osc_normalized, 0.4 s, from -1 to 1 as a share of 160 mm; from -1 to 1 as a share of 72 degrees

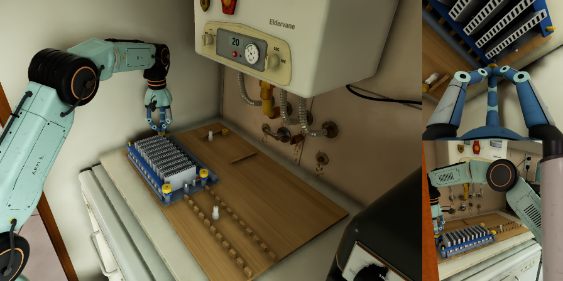R 491 296 83, -1 -3 -100, -36 93 -2, 3, tips 0 -10 146, 9 4 146, -8 4 146. Base. Camera 119 -526 580, 50 69 -53, 82 -58 1

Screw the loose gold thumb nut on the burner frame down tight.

[0.000, 0.000, -0.001, -0.012, -0.023, -0.654, 0.88, 0.000, 0.000, 0.000, 0.004, 0.010, 0.006, -0.004, 0.008, 0.002, 0.000, 0.000, 0.000]
